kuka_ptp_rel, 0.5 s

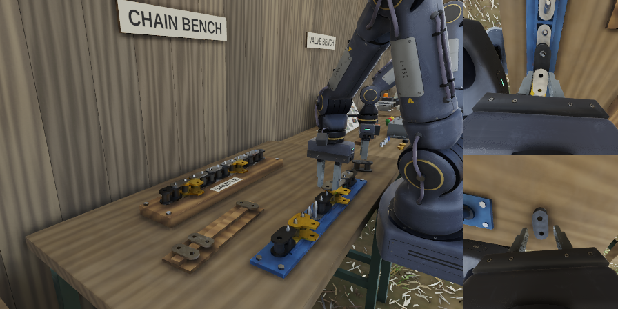R joints 14 8 7 131 -31 42 -2, 309 -266 65, 0 1 -100, 31 -95 -1, 53. L joints -14 14 8 132 -29 46 135, 298 137 81, 0 0 -100, 100 0 0, 30. Torso joints 507. Base. Camera 33 902 397, 59 -76 -28, -79 -61 -2

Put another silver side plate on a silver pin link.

R: PTP_REL {A1 0.05, A2 0.44, A3 -0.18, A4 0.01, A5 -0.33, A6 -0.45, A7 0.18}
L: PTP_REL {A1 -0.01, A2 0.07, A3 -0.04, A4 0.13, A5 -0.10, A6 -0.18, A7 0.11}
L: GRIP(0.0)
